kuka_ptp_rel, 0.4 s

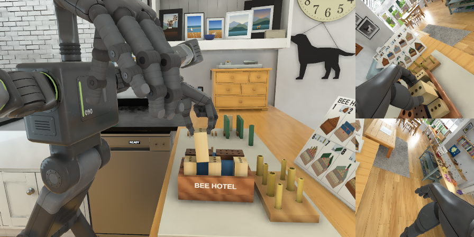R joints 117 71 -81 95 -101 94 -146, 457 -438 365, 0 0 -100, 97 -24 0, 96, tips 15 -12 123, 21 106 124, 4 106 125, -13 107 122, -28 104 102. L joints 108 10 -95 107 66 -96 105, 437 -30 218, 9 5 -99, -98 -17 -10, 29, tips 17 -26 126, 21 -70 127, 3 -70 128, -10 -40 67, -21 -39 60. Torso joints 374. Base. Camera 595 -672 404, -32 92 -23, 95 32 -2

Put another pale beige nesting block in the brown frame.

L: PTP_REL {A1 -0.93, A2 0.56, A3 0.19, A4 -0.31, A5 0.30, A6 0.80, A7 -0.41}
L: GRIP(14.4)
